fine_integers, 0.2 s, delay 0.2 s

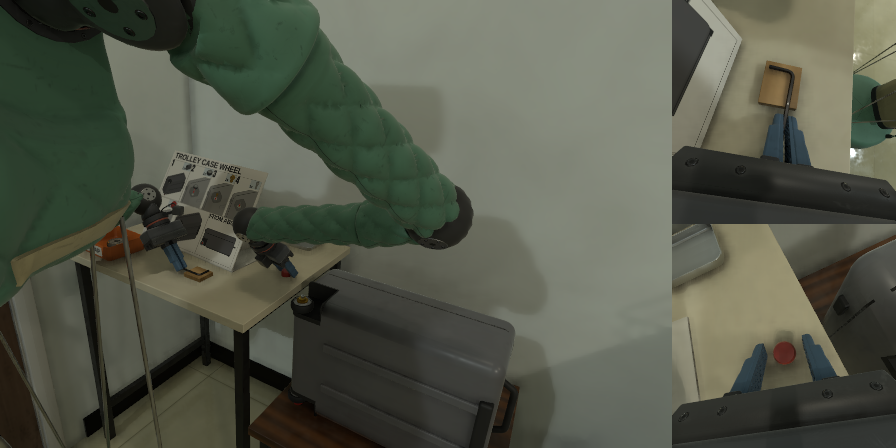R 715 -110 18, 55 -24 -80, -40 -92 1, 46. L 605 162 20, -12 -59 -80, -98 21 -1, 5. Base. Camera -261 -534 559, 90 27 -35, 31 -95 7
71461,-11047,1783,27976,-5740,9396,4581,60519,16224,2038,16206,-20198,5526,454,0,0,0

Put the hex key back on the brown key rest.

71446,-11065,1754,27987,-5766,9457,1035,60520,16207,2008,16198,-20174,5507,2685,-5,-1,4
